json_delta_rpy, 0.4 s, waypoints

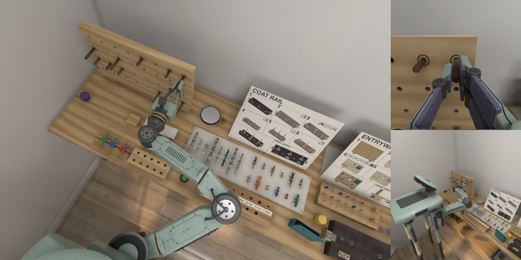R 831 135 319, 100 2 0, 2 -100 0, 9. Base. Camera 358 -109 1100, 39 12 -92, 43 -90 7

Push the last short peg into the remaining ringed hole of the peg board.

{"arm": {"position": {"x": 23.8, "y": 0.5, "z": 0.4}, "grip": 0.00}}
